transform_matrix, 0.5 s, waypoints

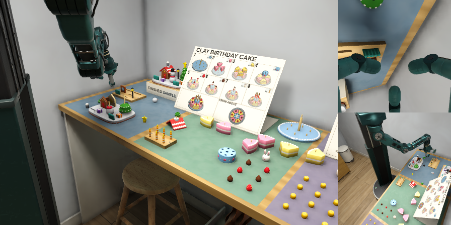R 197 577 99, 10 59 -80, -26 79 55, 44, tips 0 -30 137, 26 15 136, -26 15 137. Base. Camera 100 -760 498, 27 87 -41, 96 -29 0
matrix: -0.961 -0.259 0.096 0.197 -0.154 0.792 0.591 0.577 -0.229 0.553 -0.801 0.099; gripper: 0.044; thumb: 0.000 -0.030 0.137; index: 0.026 0.015 0.136; middle: -0.026 0.015 0.137
base: 0.000 0.000 0.000

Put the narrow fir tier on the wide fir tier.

matrix: -0.836 0.536 0.118 0.180 0.498 0.651 0.573 0.592 0.230 0.538 -0.811 0.097; gripper: 0.043; index: 0.026 0.015 0.137; middle: -0.026 0.015 0.136
